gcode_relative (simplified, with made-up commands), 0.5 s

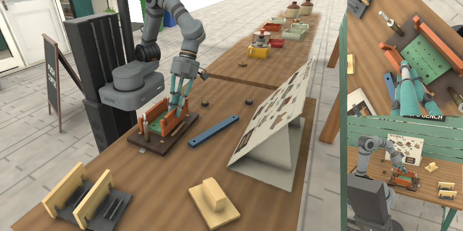R 377 -107 98, 0 -52 -85, -100 0 -1, 19. Base. Camera 746 -681 546, -45 69 -56, 85 52 -4

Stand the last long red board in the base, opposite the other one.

G91 G1 X0.5 Y0.1 Z-10.9 A-0.7 B0.0 C0.5 S9.6
